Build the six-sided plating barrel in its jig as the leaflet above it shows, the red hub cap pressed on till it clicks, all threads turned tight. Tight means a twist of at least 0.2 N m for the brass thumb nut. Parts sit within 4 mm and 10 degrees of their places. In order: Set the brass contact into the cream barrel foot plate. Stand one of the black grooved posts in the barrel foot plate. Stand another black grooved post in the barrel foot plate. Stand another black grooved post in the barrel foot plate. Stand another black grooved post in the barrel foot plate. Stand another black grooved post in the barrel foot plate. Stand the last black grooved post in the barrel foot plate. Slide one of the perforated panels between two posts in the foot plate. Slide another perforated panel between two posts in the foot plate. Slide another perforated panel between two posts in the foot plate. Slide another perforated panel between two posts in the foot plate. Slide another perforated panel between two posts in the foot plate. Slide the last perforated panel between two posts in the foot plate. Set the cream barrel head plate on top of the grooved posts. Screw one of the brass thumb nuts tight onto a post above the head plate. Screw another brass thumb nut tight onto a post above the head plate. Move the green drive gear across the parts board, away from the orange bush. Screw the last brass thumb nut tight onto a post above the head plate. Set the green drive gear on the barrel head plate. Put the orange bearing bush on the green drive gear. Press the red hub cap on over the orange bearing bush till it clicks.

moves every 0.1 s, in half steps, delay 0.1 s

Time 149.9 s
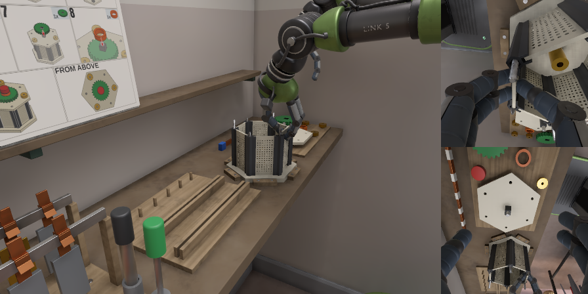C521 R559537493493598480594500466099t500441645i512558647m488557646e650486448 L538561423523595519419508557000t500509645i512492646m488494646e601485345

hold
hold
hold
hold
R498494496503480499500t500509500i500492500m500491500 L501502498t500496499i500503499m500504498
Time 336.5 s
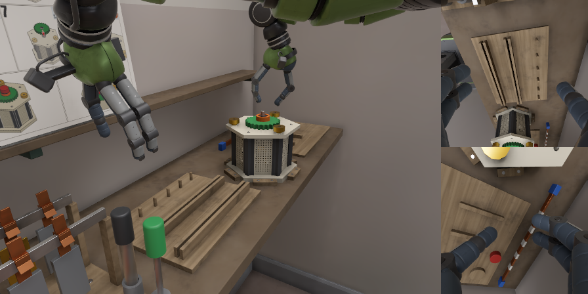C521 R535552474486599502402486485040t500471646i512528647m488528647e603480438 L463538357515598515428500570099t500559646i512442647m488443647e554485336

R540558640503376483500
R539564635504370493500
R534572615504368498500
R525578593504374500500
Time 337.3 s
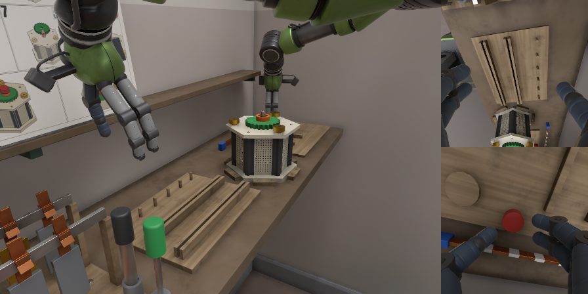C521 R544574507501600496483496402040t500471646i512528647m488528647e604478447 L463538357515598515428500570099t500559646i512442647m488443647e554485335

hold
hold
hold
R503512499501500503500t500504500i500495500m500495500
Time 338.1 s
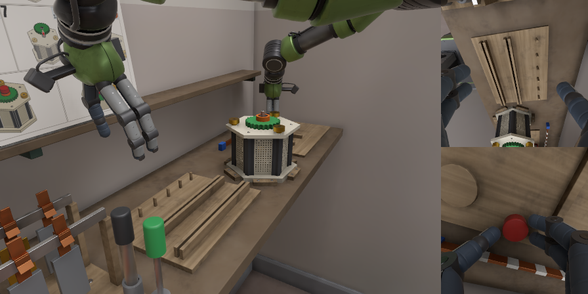C521 R544580507499600497487497401030t500476646i512523647m488523647e602477448 L463538357515598515428500570099t500559646i512442647m488443647e554485335

R503504499t500505500i500494500m500494500
Rt500502499i500498499m500498499
Rt500506498i500496498m500496498
Rt500510496i500493497m500493497
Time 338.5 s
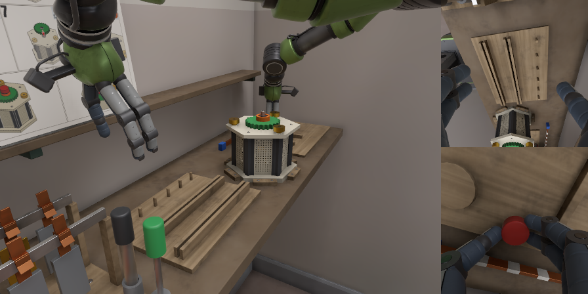C521 R544581507499600497487497401024t500478646i512520647m488520647e600476449 L463538357515598515428500570099t500559646i512442647m488443647e554485335

R500496500t500511496i500492497m500492497
R501478498m500491497
R498454492502502501500i500492498
R494430464500504500500
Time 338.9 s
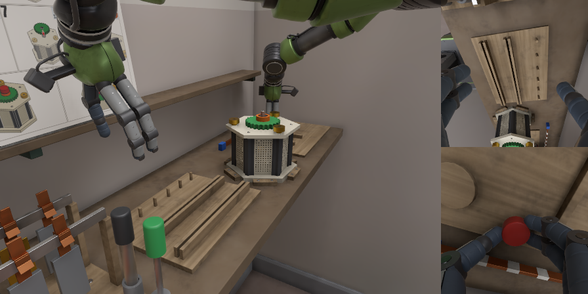C521 R544581507499600497487497401022t500480645i512519646m488519646e601477449 L463538357515598515428500570099t500559646i512442647m488443647e554485335

R487418433500506500500
R481416406
R475420385500500500500
R471426376498496499500
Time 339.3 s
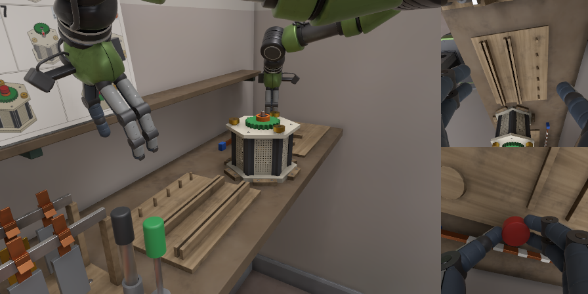C521 R542568498499600498485498401022t500480645i512519647m488519646e609482440 L463538357515598515428500570099t500559646i512442647m488443647e554485335

R470430371498494499500
R470432371498494499500
R470432371498494499500
R470432371498492499500
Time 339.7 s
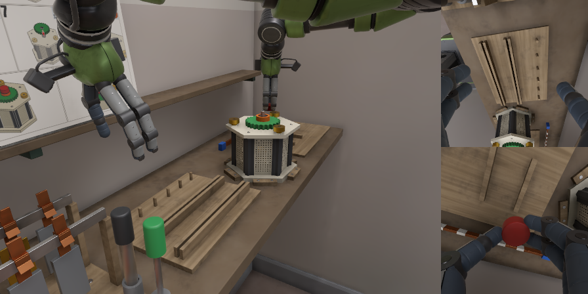C521 R536554474499600498488498401022t500480645i512519647m488519646e616484430 L463538357515598515428500570099t500559646i512442647m488443647e554485336

R470432371498492499500
R469432368498492499500
R471438369498492499500
R471460373
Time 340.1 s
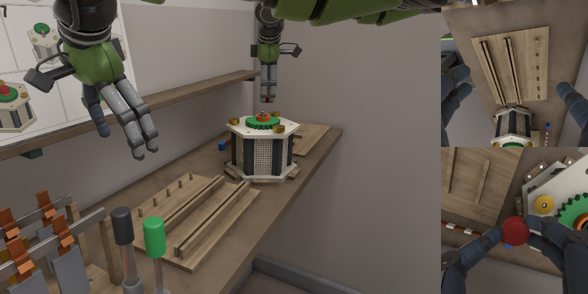C521 R531544454500600498492498400022t500480645i512519647m488519646e616484427 L463538357515598515428500570099t500559646i512442647m488443647e554485336

R473486384498500499500
R481516417497504501500
R491534457497506501500
R500530486
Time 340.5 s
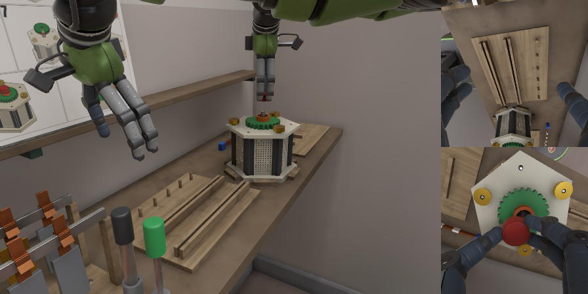C521 R526540434500600498493498400022t500480645i512519647m488519646e611483423 L463538357515598515428500570099t500559646i512442647m488443647e554485336

hold
R503504499500500500500
hold
hold
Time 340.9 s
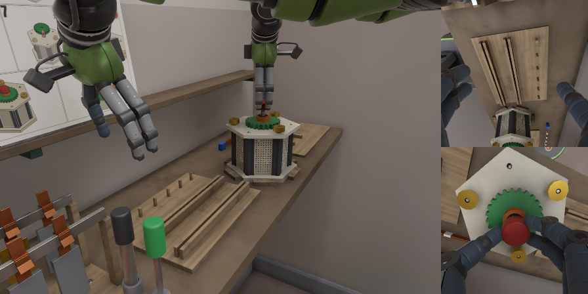C521 R526544432500600497491497400022t500480645i512519647m488519646e611483423 L463538357515598515428500570099t500559646i512442647m488443647e554485336

R502500501494500499500
R502502504490500496500
R502506504
R503512502
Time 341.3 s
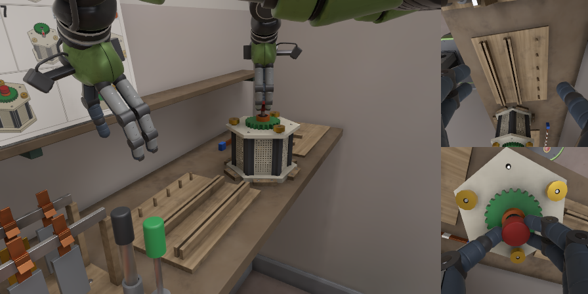C521 R525544432501600495491495400022t500480645i512519647m488519646e610483423 L463538356515598515428500570099t500559646i512442647m488443647e554485336

R503516499497500501500
R503520499
R503514499
hold
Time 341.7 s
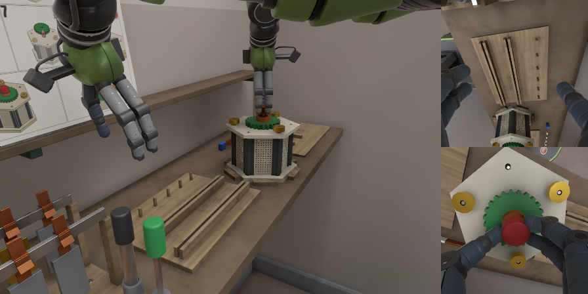C521 R526547432502600493491493401022t500480645i512519647m488519646e609483424 L463538357515598515428500570099t500559646i512442647m488443647e554485336

hold
hold
R502506501t500517494i500486495m500486496
R503512499t500526488i500478491m500478492
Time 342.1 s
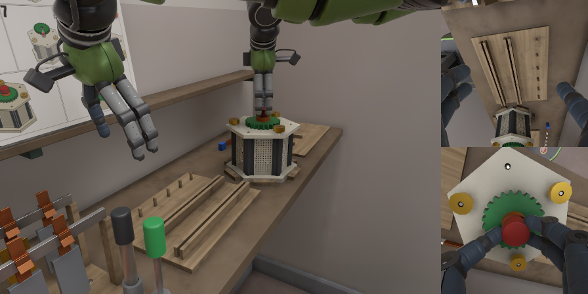C521 R526548432501600492491493401022t500480645i512519647m488519646e610483424 L463538357515598515428500570099t500559646i512442647m488443647e554485336

R503518499t500527487i500477490m500477491
R503522499i500477490
R503528499
R503530499t500527487m500478491
